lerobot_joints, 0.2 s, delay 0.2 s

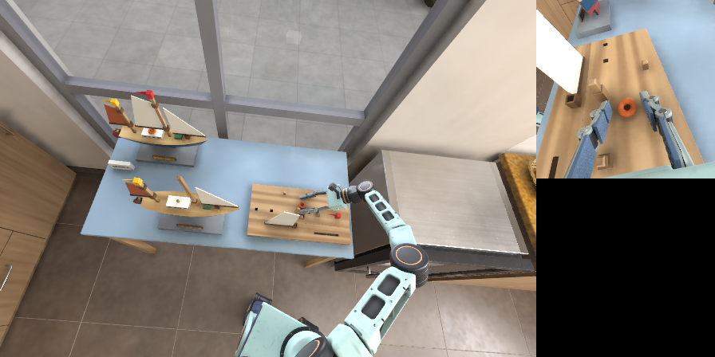R joints 27 91 50 62 -13 67 63, 542 163 25, -33 69 -64, 90 44 0, 53. Torso joints 443. Base. Camera 102 232 1076, 41 12 -91, 45 -89 8
{"j1.pos": 27.2, "j2.pos": 90.8, "j3.pos": 49.9, "j4.pos": 61.9, "j5.pos": -12.8, "j6.pos": 66.5, "j7.pos": 62.9, "grip.pos": 38, "t1.pos": 442.6, "forward.pos": 0.0, "left.pos": 0.0, "turn_left.pos": 0.0}

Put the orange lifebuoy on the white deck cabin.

{"j1.pos": 27.1, "j2.pos": 90.9, "j3.pos": 49.9, "j4.pos": 61.9, "j5.pos": -12.8, "j6.pos": 66.5, "j7.pos": 62.9, "grip.pos": 0, "t1.pos": 442.6, "forward.pos": 0.0, "left.pos": -0.2, "turn_left.pos": 0.0}
